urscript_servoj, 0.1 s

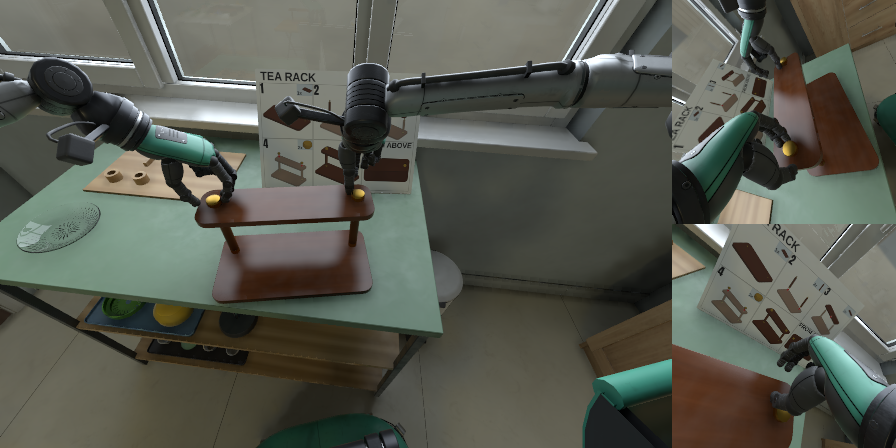R joints 115 43 -110 112 61 -77 93, 535 -133 169, 1 1 -100, 95 -31 1, 39, tips 13 18 124, 24 71 126, 6 71 126, -10 40 66, -21 39 59. L joints 98 51 -92 92 116 -60 -45, 525 130 169, 1 0 -100, -19 98 -1, 34, tips 15 -22 124, 23 -72 125, 6 -71 125, -10 -41 64, -22 -40 58. Torso joints 246. Base. Head -11 41. Camera 135 -17 496, 65 -15 -75, -20 -98 2
servoj([2.0047, 0.7423, -1.9200, 1.9515, 1.0670, -1.3382, 1.6220]) # right
rq_move(153) # right
set_thumb([0.013, 0.018, 0.124]) # right
set_index([0.024, 0.071, 0.126]) # right
set_middle([0.006, 0.071, 0.126]) # right
set_ring([-0.010, 0.040, 0.066]) # right
set_little([-0.021, 0.039, 0.059]) # right
servoj([1.7172, 0.8940, -1.6028, 1.6129, 2.0194, -1.0522, -0.7819]) # left
rq_move(164) # left
set_thumb([0.015, -0.022, 0.124]) # left
set_index([0.023, -0.072, 0.125]) # left
set_middle([0.006, -0.071, 0.125]) # left
set_ring([-0.010, -0.041, 0.064]) # left
set_little([-0.022, -0.040, 0.058]) # left
set_torso([0.246])
set_base([0.000, 0.000, 0.0000])
set_head([-0.2001, 0.7202])

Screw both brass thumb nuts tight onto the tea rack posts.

servoj([2.0081, 0.7428, -1.9167, 1.9510, 1.0709, -1.3408, 1.6184]) # right
rq_move(157) # right
set_thumb([0.014, 0.019, 0.125]) # right
set_little([-0.022, 0.039, 0.058]) # right
servoj([1.7207, 0.8931, -1.6001, 1.6112, 2.0211, -1.0573, -0.7804]) # left
set_thumb([0.014, -0.022, 0.124]) # left
set_index([0.024, -0.072, 0.125]) # left
set_middle([0.006, -0.072, 0.125]) # left
set_ring([-0.010, -0.041, 0.065]) # left
set_little([-0.022, -0.040, 0.060]) # left
set_base([0.000, 0.000, -0.0003])
